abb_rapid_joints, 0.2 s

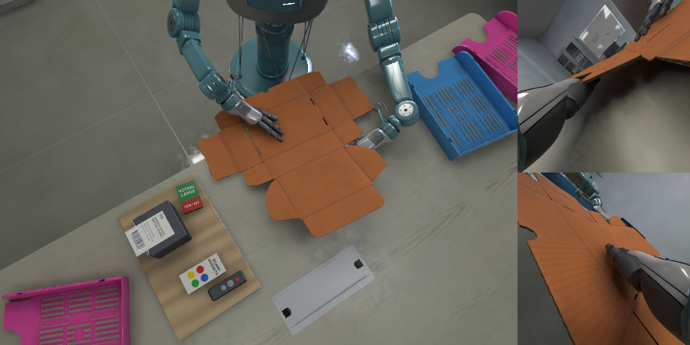R joints 48 15 -38 79 62 -52 -33, 593 -17 708, 10 29 -95, 50 81 30, 34, tips 56 104 74, 26 147 92, 4 159 94. L joints 53 24 -4 47 82 -61 -77, 685 300 715, 31 -31 -90, -63 64 -44, 28, tips 55 -104 74, 27 -141 101, 4 -154 102. Torso joints 182. Base. Camera 1121 30 1744, -33 -3 -94, -9 100 0
T_ROB_R: MoveAbsJ [48.0,15.4,-38.1,79.2,61.7,-51.8,-33.4], vmax, fine, tool0;
T_ROB_R: g_MoveTo 34.5;
T_ROB_R: Set_thumb [55.7,103.8,74.2];
T_ROB_R: Set_index [26.4,147.1,92.0];
T_ROB_R: Set_middle [3.9,159.5,94.0];
T_ROB_L: MoveAbsJ [53.0,24.5,-4.0,47.3,82.1,-61.3,-77.0], vmax, fine, tool0;
T_ROB_L: g_MoveTo 28.0;
T_ROB_L: Set_thumb [55.2,-104.1,74.4];
T_ROB_L: Set_index [26.5,-140.6,100.6];
T_ROB_L: Set_middle [4.1,-153.6,101.7];
Set_torso [181.9];
Set_base [0.0,0.0,0.0];

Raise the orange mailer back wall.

T_ROB_R: MoveAbsJ [48.7,15.0,-39.0,78.1,60.7,-53.1,-32.6], vmax, fine, tool0;
T_ROB_R: g_MoveTo 20.4;
T_ROB_R: Set_thumb [55.6,103.9,74.1];
T_ROB_R: Set_index [27.1,142.8,97.4];
T_ROB_R: Set_middle [4.1,153.2,101.7];
T_ROB_L: MoveAbsJ [48.4,25.2,-2.5,58.4,82.7,-61.2,-70.9], vmax, fine, tool0;
T_ROB_L: g_MoveTo 28.4;
T_ROB_L: Set_thumb [55.0,-103.8,74.2];
T_ROB_L: Set_index [27.3,-144.0,95.2];
T_ROB_L: Set_middle [4.0,-153.6,101.8];
Set_base [0.1,-0.1,0.0];
